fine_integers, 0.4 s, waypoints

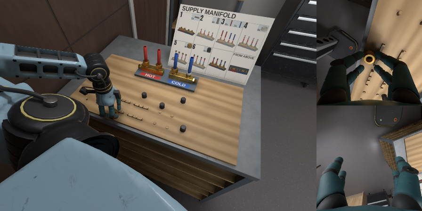R 447 -320 360, 0 0 -100, 0 100 0, 112, tips 19 -66 131, 19 66 131, -19 66 131, -19 -66 131. L 239 434 51, 0 0 -100, 78 62 0, 23, tips 19 20 131, 19 -20 131, -19 -20 131, -19 20 131. Base. Head 44 53. Camera 105 52 564, 44 42 -80, 69 -72 0
44666,-32003,36009,-3,-31398,16,11170,1856,-6590,13114,1857,6579,13118,-1857,6577,13118,-1857,-6575,13119,23863,43408,5094,-13669,-28271,-32,2318,1874,1972,13120,1857,-1966,13123,-1857,-1964,13100,-1857,1959,13119,0,0,0,7631,9217

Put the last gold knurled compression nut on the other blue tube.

44670,-31991,36016,-2,-31400,1,11170,1856,-6583,13116,1857,6567,13123,-1857,6567,13122,-1857,-6567,13123,23812,43492,3413,-13679,-28265,-51,2332,1874,2024,13133,1857,-1957,13128,-1857,-1954,13105,-1857,1949,13124,0,-2,-2,7628,9216
